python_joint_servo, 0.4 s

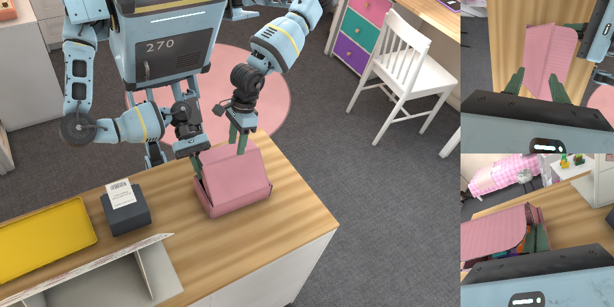R joints 73 25 -97 115 -13 -92 100, 484 -65 99, 89 -1 -45, -4 -100 -5, 2. L joints 136 17 -125 104 98 -47 -13, 500 37 213, 23 -18 -96, -97 5 -24, 50. Torso joints 454. Base. Camera 1114 -348 1034, -55 33 -77, 44 90 7
right.servo_j([1.281, 0.442, -1.688, 2.008, -0.231, -1.603, 1.743])
right.gripper.move(0.002)
left.servo_j([2.382, 0.297, -2.185, 1.808, 1.705, -0.817, -0.232])
left.gripper.move(0.050)
torso.move(0.454)
base.move(0.000, 0.000, 0.000)

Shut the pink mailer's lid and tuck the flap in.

right.servo_j([1.280, 0.445, -1.686, 2.010, -0.228, -1.600, 1.747])
right.gripper.move(0.000)
left.servo_j([2.362, 0.263, -2.216, 1.846, 1.617, -0.779, -0.087])
